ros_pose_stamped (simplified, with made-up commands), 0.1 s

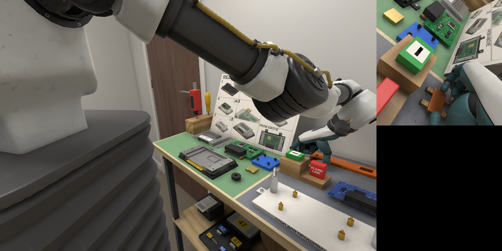R 431 -518 9, 0 0 -100, 50 86 0, 22, tips 17 21 107, 17 71 108, 6 44 66, -10 41 59, -21 41 53. Base. Camera -202 -371 356, 87 38 -32, 37 -93 -9
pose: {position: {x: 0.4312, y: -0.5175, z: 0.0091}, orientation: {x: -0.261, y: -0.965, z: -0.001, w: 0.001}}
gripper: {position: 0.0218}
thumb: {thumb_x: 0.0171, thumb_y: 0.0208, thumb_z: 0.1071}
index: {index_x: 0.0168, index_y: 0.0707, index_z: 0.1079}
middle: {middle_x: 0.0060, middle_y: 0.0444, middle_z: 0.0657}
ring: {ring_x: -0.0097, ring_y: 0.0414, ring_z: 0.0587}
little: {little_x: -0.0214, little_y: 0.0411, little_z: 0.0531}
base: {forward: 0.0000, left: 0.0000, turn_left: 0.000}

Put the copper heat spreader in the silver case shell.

pose: {position: {x: 0.4303, y: -0.5185, z: 0.0285}, orientation: {x: -0.261, y: -0.965, z: -0.001, w: 0.000}}
gripper: {position: 0.0066}
thumb: {thumb_x: 0.0171, thumb_y: 0.0308, thumb_z: 0.1041}
index: {index_x: 0.0188, index_y: 0.0597, index_z: 0.1039}
middle: {middle_x: 0.0060, middle_y: 0.0444, middle_z: 0.0637}
ring: {ring_x: -0.0097, ring_y: 0.0424, ring_z: 0.0567}
little: {little_x: -0.0214, little_y: 0.0421, little_z: 0.0511}
base: {forward: -0.0001, left: 0.0001, turn_left: 0.000}
